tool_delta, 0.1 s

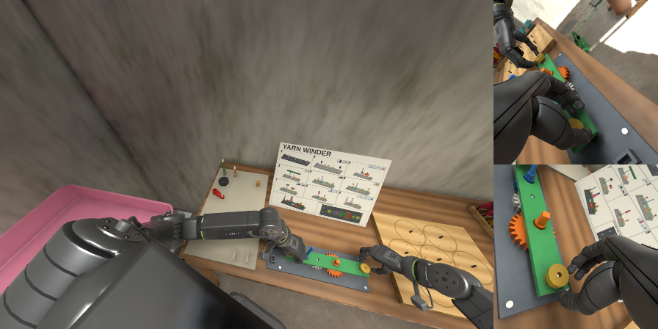R 412 635 146, 0 100 0, -53 0 85, 25, tips 13 21 104, 20 58 105, 5 58 105, -8 33 55, -18 33 50. L 152 636 168, 0 100 0, -95 0 31, 25, tips 12 -21 105, 20 -58 106, 5 -59 105, -8 -34 55, -18 -33 50. Base. Camera 701, 0 72 70, 100 0 0

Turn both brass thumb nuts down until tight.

R538507501500500500499t500500500i500499500m499500500r500500500l500500500 L462492500500500500499t500500500i500500500m500500500r500500500l500500500 B500500500
